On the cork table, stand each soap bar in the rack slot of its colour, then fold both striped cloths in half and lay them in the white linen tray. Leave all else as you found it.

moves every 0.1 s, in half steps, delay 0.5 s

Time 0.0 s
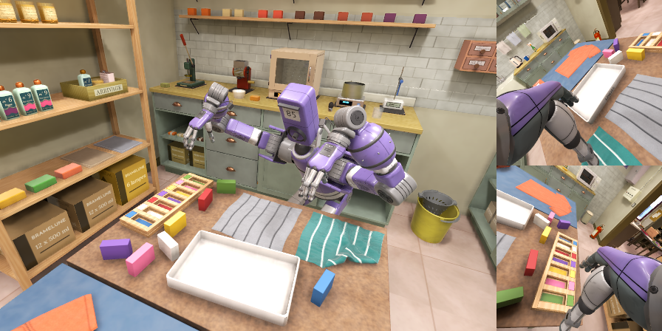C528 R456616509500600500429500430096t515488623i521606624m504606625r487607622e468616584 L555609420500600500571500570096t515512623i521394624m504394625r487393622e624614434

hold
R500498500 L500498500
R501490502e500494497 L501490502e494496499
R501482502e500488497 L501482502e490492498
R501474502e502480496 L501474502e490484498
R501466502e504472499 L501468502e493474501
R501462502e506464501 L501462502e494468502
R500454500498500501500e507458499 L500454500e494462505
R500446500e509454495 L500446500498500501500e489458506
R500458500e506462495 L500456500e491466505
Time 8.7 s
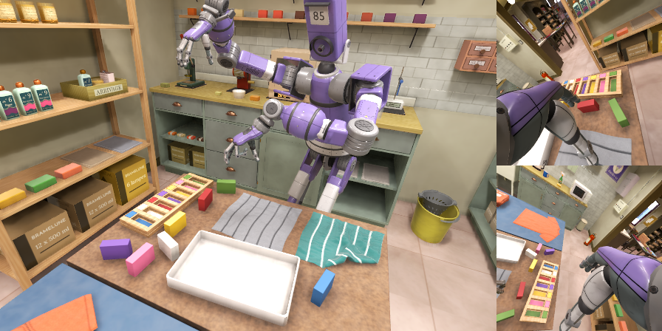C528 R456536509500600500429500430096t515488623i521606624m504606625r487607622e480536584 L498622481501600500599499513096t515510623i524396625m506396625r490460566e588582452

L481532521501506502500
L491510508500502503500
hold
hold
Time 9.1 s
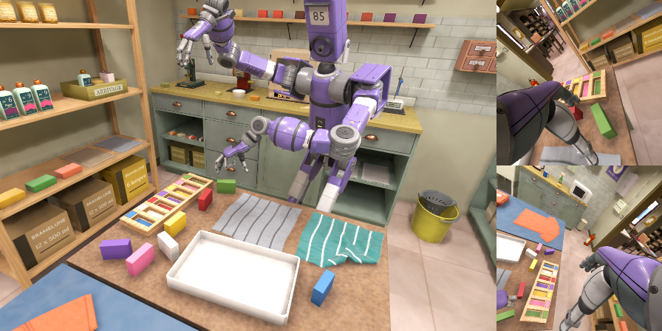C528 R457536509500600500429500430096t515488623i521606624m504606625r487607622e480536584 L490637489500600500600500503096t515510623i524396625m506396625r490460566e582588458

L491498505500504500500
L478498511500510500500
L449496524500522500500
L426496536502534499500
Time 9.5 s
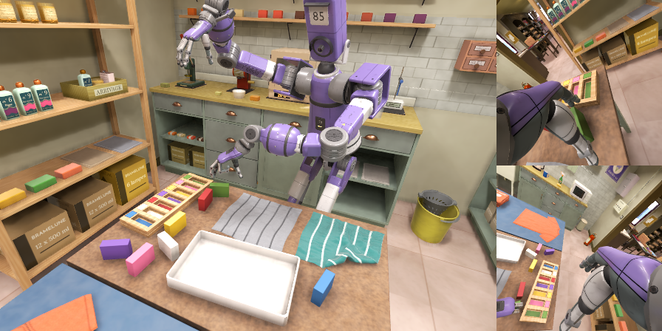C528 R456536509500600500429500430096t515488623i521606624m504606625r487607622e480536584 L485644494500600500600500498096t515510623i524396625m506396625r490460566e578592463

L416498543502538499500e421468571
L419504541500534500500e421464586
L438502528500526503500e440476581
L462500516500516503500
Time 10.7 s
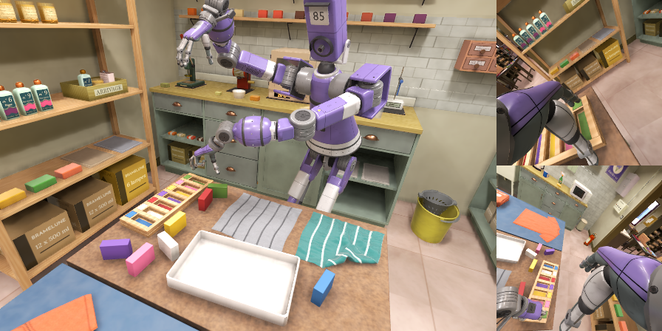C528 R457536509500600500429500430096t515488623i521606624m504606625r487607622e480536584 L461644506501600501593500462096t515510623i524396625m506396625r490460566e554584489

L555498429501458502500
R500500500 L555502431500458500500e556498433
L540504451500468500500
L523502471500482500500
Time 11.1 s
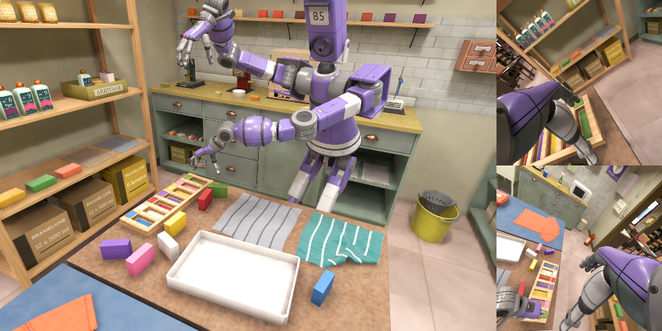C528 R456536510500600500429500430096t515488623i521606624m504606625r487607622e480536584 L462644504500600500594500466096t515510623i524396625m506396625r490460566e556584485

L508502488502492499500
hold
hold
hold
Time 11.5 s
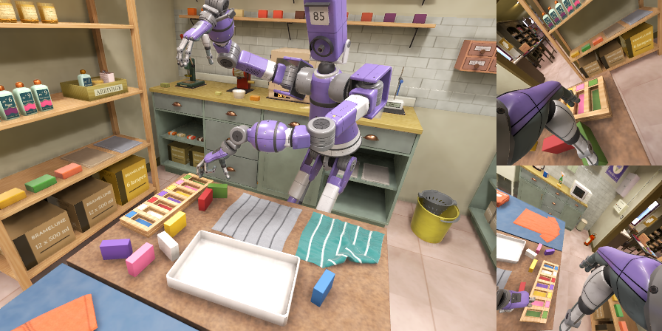C528 R457536509500600500429500430096t515488623i521606624m504606625r487607622e480536584 L474644489499600499600501497096t515510623i524396625m506396625r490460566e571585466

L500510503
L500524503499502498500
L498538501
L498540501t500497501i500502500m500502500
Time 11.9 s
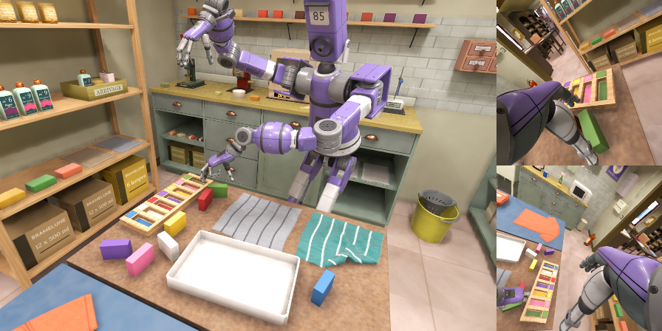C528 R456536509500600500429500430096t515488623i521606624m504606625r487607622e480536584 L476644486499600500600501503096t515510623i524396625m506396625r490460566e572585465

L500534500t500493502i500503501m500503500r500500499
L500522500t500498501i500502500m500502500r500501500
L500510500r500501500
Lr500500501
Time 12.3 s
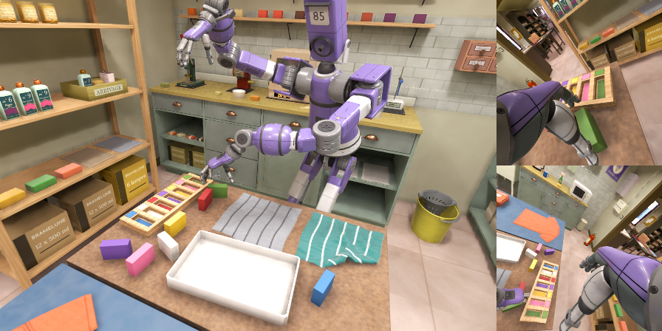C528 R456536509500600500429500430096t515488623i521606624m504606625r487607622e480536584 L476647486500600499600500502096t515510623i524396625m506396625r490460566e571586466

Li500499500
Lt500499500i500503500m500503500
Lt500493500i500509500m500509500
Lt500489500i500512500m500512500r500500499
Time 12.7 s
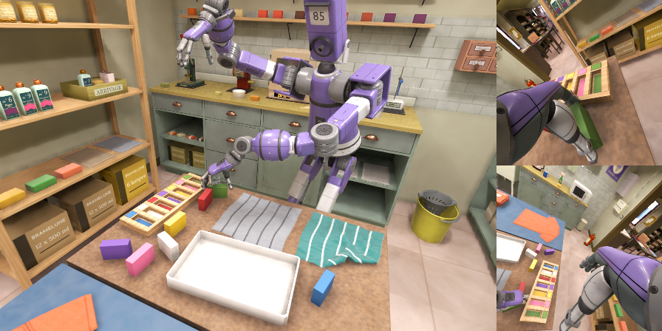C528 R456536509500600500429500430096t515488623i521606624m504606625r487607622e480536584 L476654486500600499600500502092t515506625i524399626m506399625r490460566e571590468

Lt500489500i500510500m500511500
Lt500492500i500496500m501505500
Lt500493501i500503500
Lt501478500i499511500m500510499r500500498
Lt501464497i499521499m499519497r500500497
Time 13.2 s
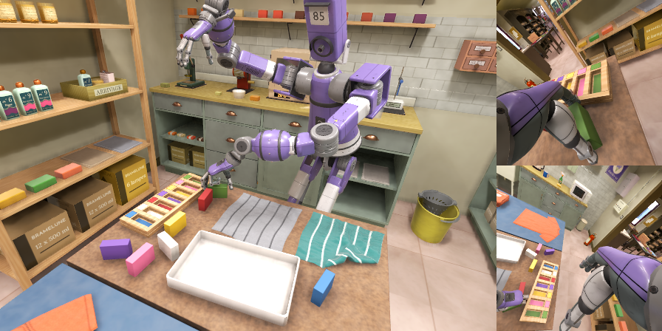C528 R456536509500600500429500430096t515488623i521606624m504606625r487607622e480536584 L476654486500600499600500502088t515505625i524403626m506402625r490460567e571590468

Lt502460496i499520500m499520497
Lt502458494i499521499m500521497r500500497
Lm500521497r500500497
hold
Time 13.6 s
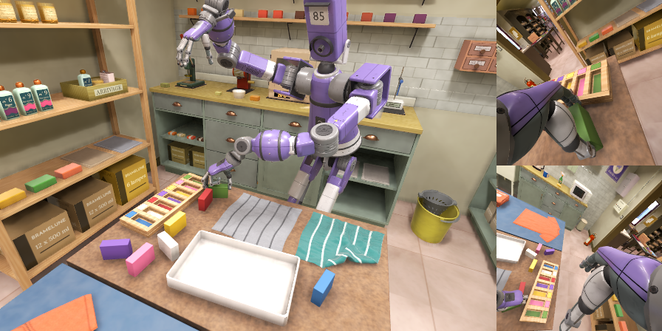C528 R456536509500600500429500430096t515488623i521606624m504606625r487607622e480536584 L476654486500600499600500502077t515499625i524408625m507408625r490460566e571590468

Lr500500497
hold
Lr500499497
L500498500
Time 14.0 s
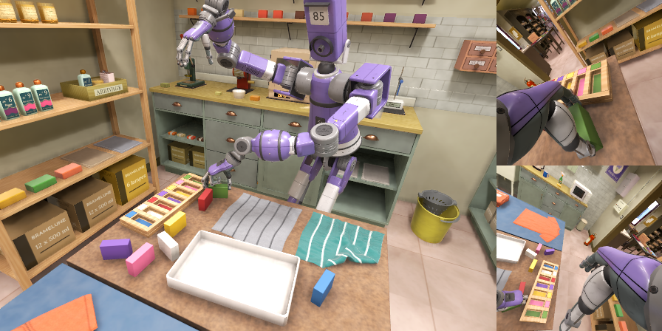C528 R456536509500600500429500430096t515488623i521606624m504606625r487607622e480536584 L476654486500600499600500502074t515498625i524410625m506409625r490460563e571590468

L500488500
L500474500r500499499
L500454500e500474484
L500438500e500464482
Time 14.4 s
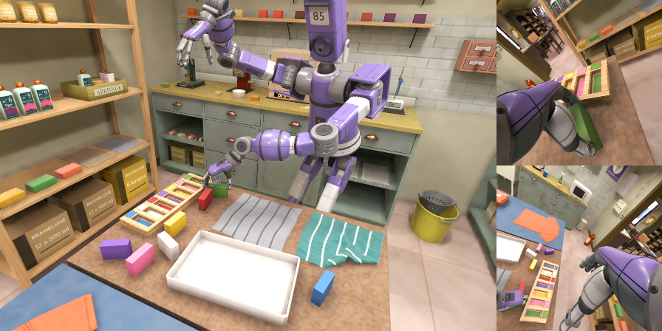C528 R456536509500600500429500430096t515488623i521606624m504606625r487607622e480536584 L476654486500600499600500502074t515498625i524410625m507409625r490460558e571590468

L502426499r499499499e500462482
L500424500e500462484
L500438500
L499452498
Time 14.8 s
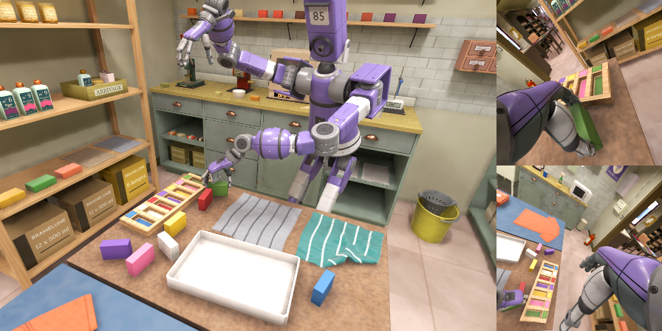C528 R456536509500600500429500430096t515488623i521606624m504606625r487607622e480536584 L476650487500600499600500502074t515498625i524410625m507409625r490458557e571589467

L500476500
L500492500
hold
hold
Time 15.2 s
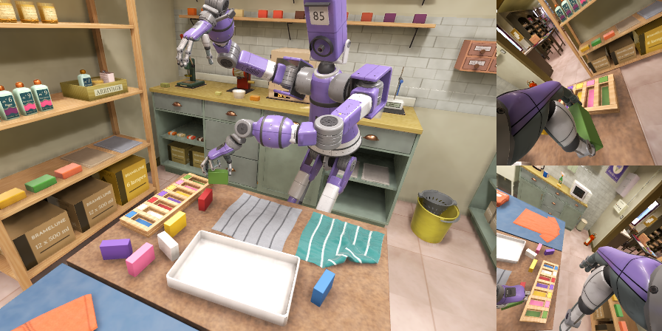C528 R456536509500600500429500430096t515488623i521606624m504606625r487607622e480536584 L476635486500600499600500502074t515498625i524410625m507409625r489457556e571581463

B502499500
B510498500
B521495499
B532492499
L495504497502500499500 B541489499
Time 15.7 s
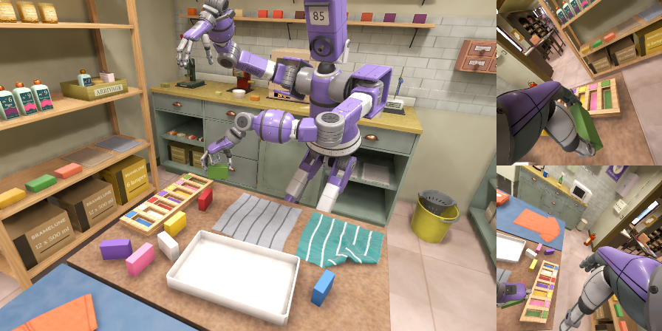C528 R456536509500600500429500430096t515488623i521606624m504606625r487607622e480536584 L476630486500600499600500502074t515498625i524410625m507409625r489457556e571578462

B549488499
B556486499
B561485499
B565484498
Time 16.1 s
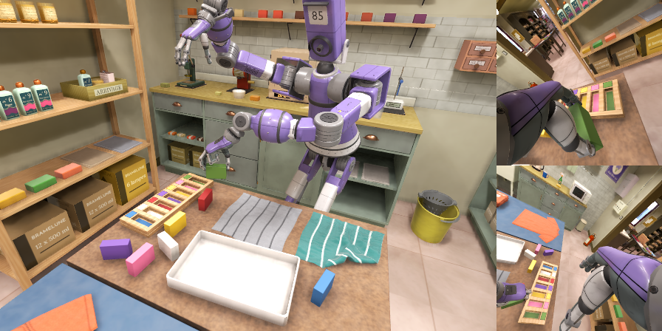C528 R454535508499600500429499430096t515488623i521606624m504606625r487607622e476536582 L473630485500600499600500502074t515498625i524410625m507409625r489457556e568578460

B565484498
B564484498
B562484499
B556485499
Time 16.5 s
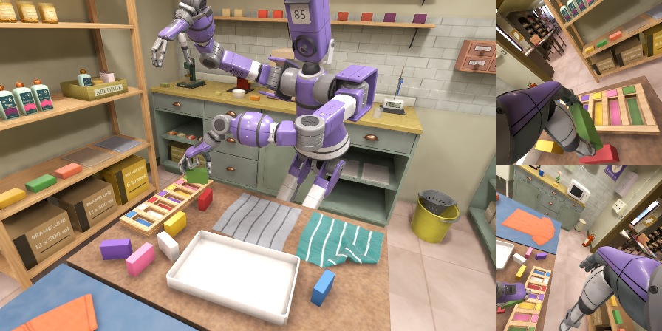C528 R432535496500600500429500430096t515488623i521606624m504606625r487607622e452536568 L452630473500600500600500502074t515498625i524410625m507409625r489457556e543578446

Lt503459494m499521497 B552487499
L501498502 B545489499
B535491499
B525494499
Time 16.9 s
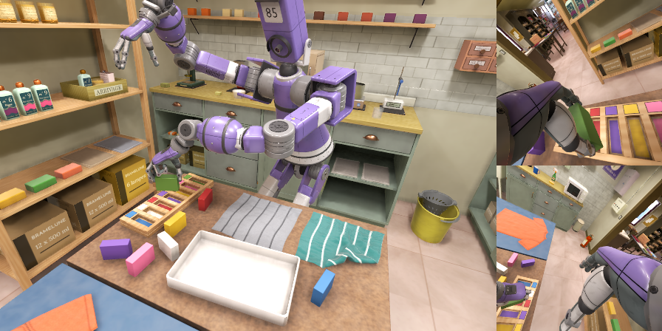C528 R406536482500600500428500430096t515488623i521606624m504606625r487607622e428536554 L426630458500600500600500501074t515498625i524409625m507409625r489457556e518578432

B513497499
hold
hold
hold
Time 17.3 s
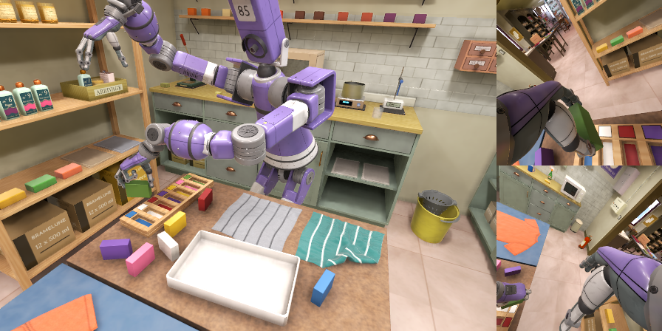C528 R386536471500600500428500431096t515488623i521606624m504606625r487607622e410536544 L406631447500600500600500501074t516498625i524409625m506409625r489457556e500578422

hold
hold
hold
hold
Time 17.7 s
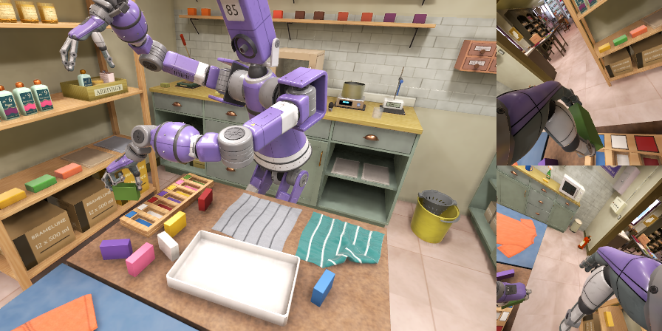C528 R382536468500600500428500431096t515488623i521606624m504606625r487607622e407536543 L401631445500600500600500501074t516498625i524409625m506409625r489457556e497578420

L508498509500502500500
L518500522500504500500
L539500543500510500500
L559500565500516500500
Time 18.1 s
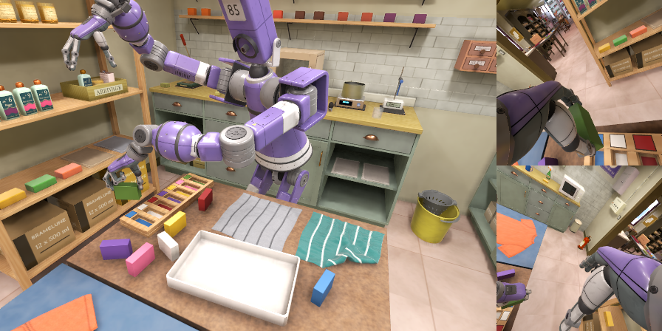C528 R383536469500600500428500431096t515488623i521606624m504606625r487607622e407536543 L402631446500600500600500501074t516498625i524409625m506409625r489457556e497578420

L573498582500520500500e526506481
L575500588500522500500e521506485
L577504587502522499500e516510492
L577508587502522499500e510516497
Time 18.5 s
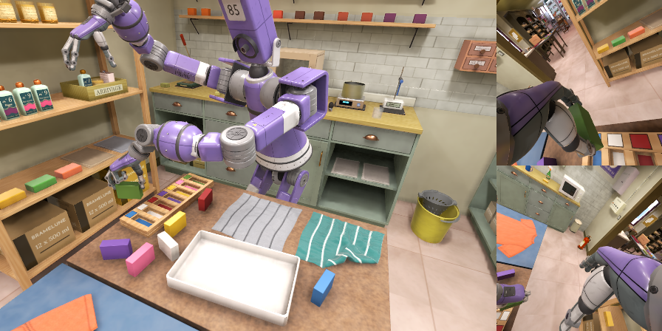C528 R383536469500600500428500431096t515488623i521606624m504606625r487607622e407536543 L404630448500600500600500499074t516498625i524409625m506409625r489457556e498579419

L577514587500522497500e505520503
L575524588499522498500e502526509
L574530587500520500500e500530516
L574532587502520499500e498536520
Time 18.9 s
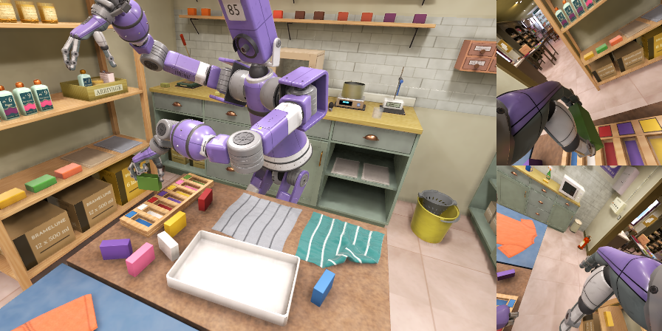C528 R383536469500600500428500431096t515488623i521606624m504606625r487607622e407536543 L420631466499600500599501484074t516498625i524409625m506409625r489457556e504581415

L573530582502520499500e495536522
L568528576502520499500e494532524
L546518553502514499500
L525508531500508500500
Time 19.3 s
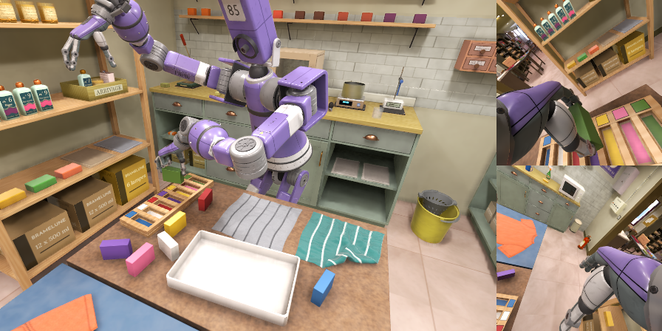C528 R383536469500600500428500431096t515488623i521606624m504606625r487607622e407535543 L436635485500600499595500468074t516498625i524409625m506409625r489457556e505587417

L510502512
hold
hold
hold
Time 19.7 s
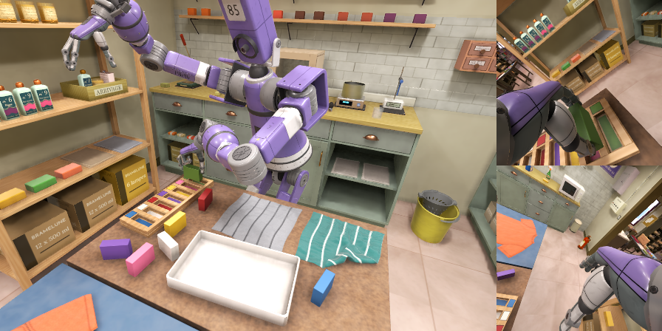C528 R383536469500600500428500431096t515488623i521606624m504606625r487607622e407536543 L450640500500600500590500456074t516498625i524409625m506409625r489457556e504593421

L496508498
L493518498
L494526499t501459494
L496528501
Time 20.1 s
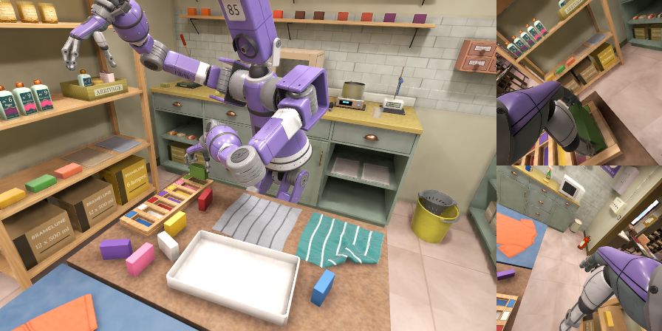C528 R383536469500600500428500431096t515488623i521606624m504606625r487607622e407536543 L453641505500600500588500453074t516498625i524409625m506409625r489457556e503595423

L498524501
L500520500
L502514499
L500510500
L500506500
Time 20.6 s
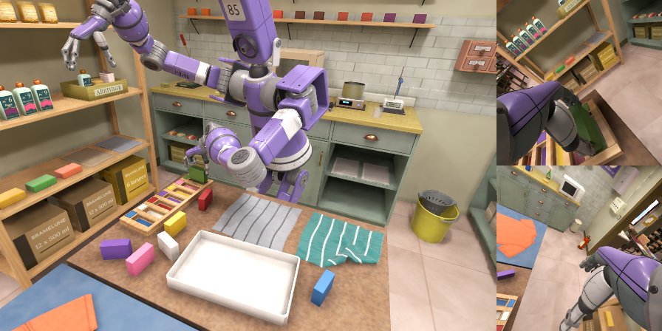C528 R383536469500600500428500431096t515488623i521606624m504606625r487607622e407536543 L452645504500600500588500453074t516498625i524409625m506409625r489457556e504596423

hold
hold
Lt501479499i500510500m499511499
Lt501500500i500500501m500501500
